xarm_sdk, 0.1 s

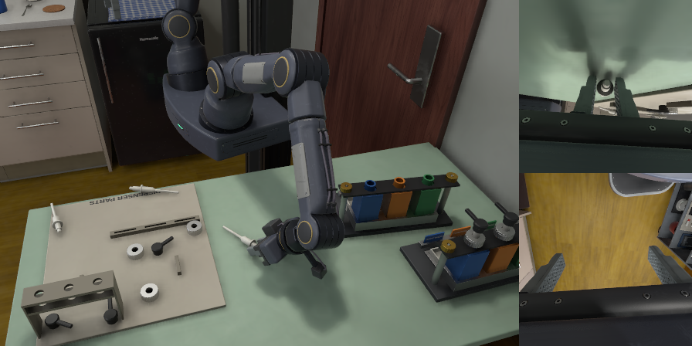R 251 -278 305, 0 0 -100, 0 100 0, 110. L 186 587 16, 24 -66 -71, 94 35 0, 23. Base. Camera 510 1196 775, -37 -69 -62, -88 47 1
right.set_servo_cartesian([250.7, -278.5, 305.2, -180.0, 0.0, -180.0])
right.set_gripper_position(850)
left.set_servo_cartesian([185.6, 586.7, 16.0, -179.8, 44.7, 110.5])
left.set_gripper_position(181)
base.move(0.0, 0.0, 0.0)

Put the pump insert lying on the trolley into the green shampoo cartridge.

left.set_servo_cartesian([186.2, 586.4, 16.1, -179.8, 44.7, 110.5])
left.set_gripper_position(65)
